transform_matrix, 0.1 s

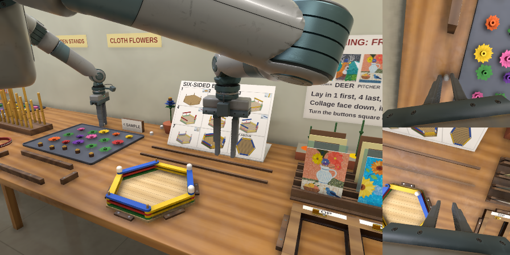R 561 -197 122, 0 0 -100, 49 -87 0, 36. L 492 658 15, 0 0 -100, -72 -69 0, 27. Base. Camera 50 -682 440, 59 74 -32, 78 -62 -1
right matrix: 0.874 0.486 0.001 0.561 0.486 -0.874 -0.002 -0.197 0.001 0.002 -1.000 0.122; gripper: 0.036
left matrix: 0.694 -0.720 -0.004 0.492 -0.720 -0.694 -0.001 0.658 -0.002 0.003 -1.000 0.015; gripper: 0.027
base: 0.000 0.000 0.000

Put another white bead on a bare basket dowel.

right matrix: 0.874 0.486 0.001 0.561 0.486 -0.874 -0.002 -0.197 0.000 0.002 -1.000 0.122
left matrix: 0.694 -0.720 0.003 0.493 -0.720 -0.694 0.002 0.658 0.000 -0.003 -1.000 0.015; gripper: 0.000
